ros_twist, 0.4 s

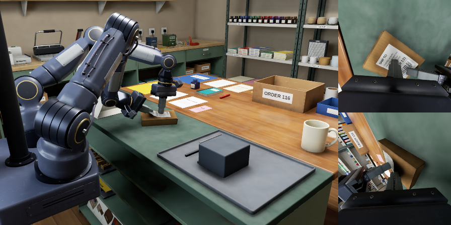R 522 87 54, 87 6 -50, -49 30 -82, 0. L 571 67 48, -17 4 -98, -99 1 17, 0. Base. Camera -141 -934 481, 57 75 -34, 79 -61 -2

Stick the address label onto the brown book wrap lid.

right_twist: {linear: {x: 0.000, y: 0.000, z: 0.000}, angular: {x: 0.00, y: 0.00, z: 0.00}}
right_gripper: {position: 0.000}
left_twist: {linear: {x: 0.002, y: 0.000, z: -0.015}, angular: {x: 0.00, y: 0.00, z: 0.00}}
left_gripper: {position: 0.000}
cmd_vel: {linear: {x: 0.000, y: 0.000}, angular: {z: 0.000}}
